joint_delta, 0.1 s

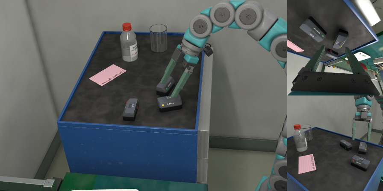R joints -7 -1 5 16 11 33 -49, 447 100 923, 31 39 -87, -84 53 -6, 69. Torso joints 196. Camera -107 965 1686, 48 -63 -61, -82 -56 -7

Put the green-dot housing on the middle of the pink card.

R485507535490475504402500
